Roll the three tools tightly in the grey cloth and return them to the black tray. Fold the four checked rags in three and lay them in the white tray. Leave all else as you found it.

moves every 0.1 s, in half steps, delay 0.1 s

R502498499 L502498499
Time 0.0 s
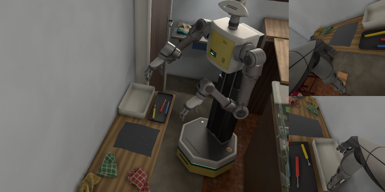C541 R525783630500600500412500452104t509490633i525612635m507613635r489613631e559788709 L579804556500600500588500548104t509510633i525388635m506387635r489387631e670807570

B502502500
B506507500
B511513500
B517519500
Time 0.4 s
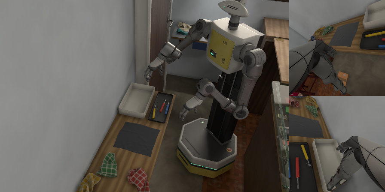C541 R525783628500600500412500452104t509490633i525612635m507613635r489613631e559788707 L579804554500600500588500548104t509510633i525388635m506387635r489387631e669807568

B523525500
B528532500
B532537500
R504498499 L504500499 B536541500
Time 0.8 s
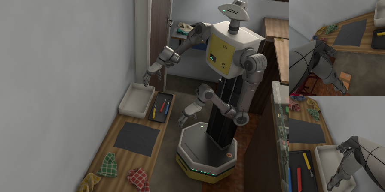C541 R520783609500600500412500452104t509490633i525612635m507613635r489613631e554788688 L574804535500600500588500548104t509510633i525388635m506387635r489387631e665807549

B540544500
B542547500
B544550500
B546552499
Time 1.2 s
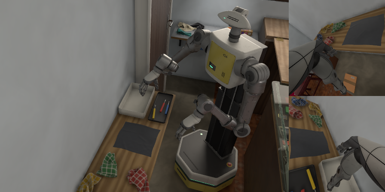C541 R515783586500600500412500452104t509490633i525612635m507613635r489613631e550788668 L569804512500600500588500548104t509510633i525388635m506387635r489387631e660807529

B546552499
B546552500
B545551500
B543549500
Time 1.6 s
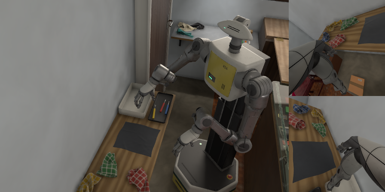C541 R508783556500600500412500452104t509490633i525612635m507613635r489613631e543788639 L562804482500600500588500548104t509510633i525388635m506387635r489387631e654807500

B540546500
B537542500
B534538500
B529533500
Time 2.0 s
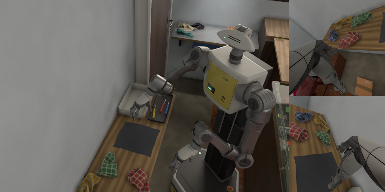C541 R502783530500600500412500452104t509490633i525612635m507613635r489613631e537788613 L556805456500600500588500548104t509510633i525388635m506387635r489387631e648807473

B524527500
B519521500
B514515500
B508509500
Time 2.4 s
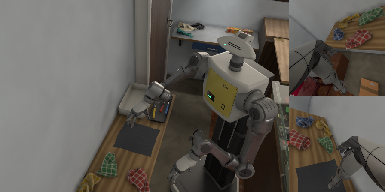C541 R499783516500600500412500452104t509490633i525612635m507613635r489613631e533788597 L553805442500600500588500548104t509510633i525388635m506387635r489387631e644807457

B503503498
B500500492
B499499481
B500500469
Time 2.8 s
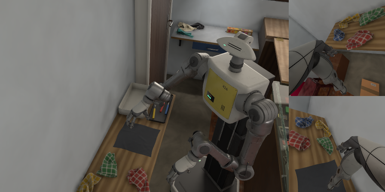C541 R498783517500600500411500454104t509490633i525612635m507613635r489613631e533788595 L551804442500600500589500546104t509510633i525388635m506387635r489387631e642807454

B500500459
B500500450
B500500441
B500500434
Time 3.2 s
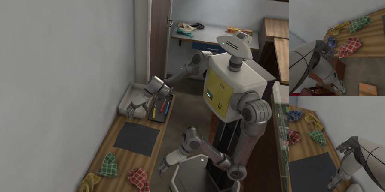C541 R497783535500600500406500466104t509490633i525612635m507613635r489613631e541788606 L539805454500600500594500534104t509510633i525388635m506387635r489387631e633807454

B500500429
B500500425
B500500422
B500500423
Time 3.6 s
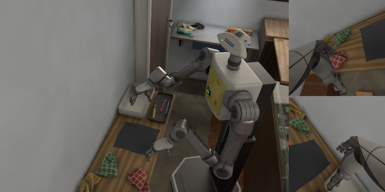C541 R501783565500600500401500488104t509490633i525612635m507613635r489613631e559788624 L525804477500600500599500512104t509510633i525388635m506387635r489387631e616807456

B500500425
B500500428
B500500432
B500500438
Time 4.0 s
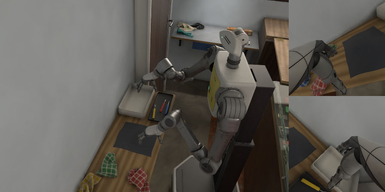C541 R512783594500600500401500510104t509490633i525612635m507613635r489613631e583788639 L515804502500600500599500489104t509510633i525388635m506387635r489387631e600807461

B500500447
B500500456
B500500465
B500500476
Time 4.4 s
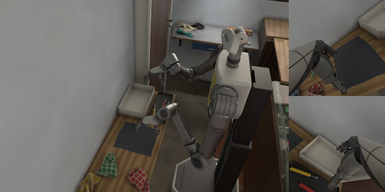C541 R524783612500600500403500526104t509490633i525612635m507613635r489613631e601788645 L512804521500600500597500474104t509510633i525388635m506387635r489387631e588807468

B500500488
hold
hold
hold
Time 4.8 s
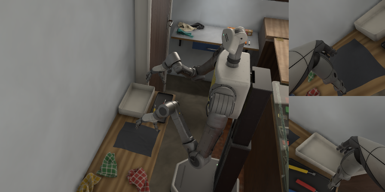C541 R526783615500600500404500529104t509490633i525612635m507613635r489613631e607788647 L512804525500600500596500471104t509510633i525388635m506387635r489387631e585807470

hold
hold
R502494499 L502494499
R502480499e500482500 L502480499e498482501
R501464498e500464500 L501464498e500464500
